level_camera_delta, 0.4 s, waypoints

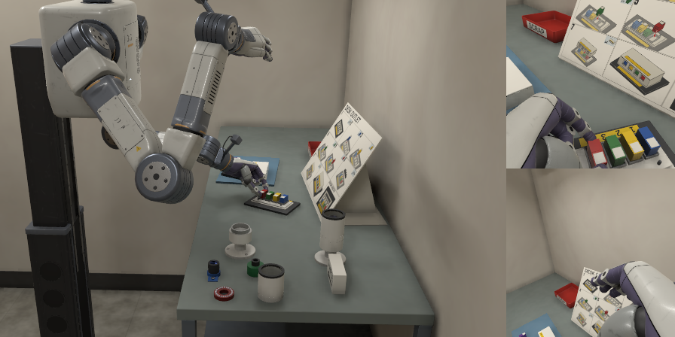R -29 208 1363, -19 63 75, 84 -28 45, 96, tips 15 -12 123, 21 106 124, 4 106 125, -13 107 122, -28 104 102. L 40 662 1609, 56 77 -31, -50 1 -87, 14, tips 15 -27 124, 16 -67 125, 7 -45 62, -10 -43 56, -22 -42 51. Base. Camera 700, 1 34 94, 100 -2 0

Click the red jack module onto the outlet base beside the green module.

R500500500 L500500500499501501512t500509500i499491500m500501505r500501502l500500503 B500499500
